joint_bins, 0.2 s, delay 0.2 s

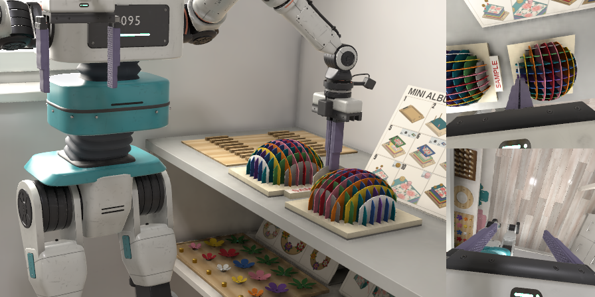R joints 116 52 -83 122 118 -103 74, 329 -200 325, 0 0 -100, 0 -100 0, 128. L joints 119 -12 133 109 -112 -50 9, 394 419 106, 1 0 -100, 100 -5 1, 1. Torso joints 388. Base. Camera 1662 -773 573, -80 55 -25, 56 83 4

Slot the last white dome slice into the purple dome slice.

128 128 128 128 128 128 128 255 128 128 128 128 128 128 128 33 128 128 128 128
